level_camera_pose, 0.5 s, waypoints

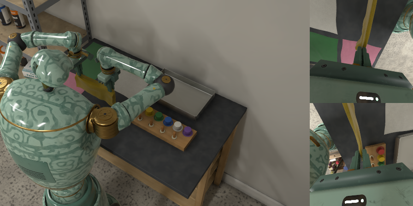R -215 1207 1170, 0 100 0, 57 0 82, 9. L -385 1208 1282, 0 100 -1, -57 -1 -82, 2. Base. Camera 1413, 0 75 66, 100 0 0
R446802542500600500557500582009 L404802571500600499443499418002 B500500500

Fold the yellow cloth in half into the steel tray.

R446802542500600500557501582005 L404802571500600499443499418001 B504500493
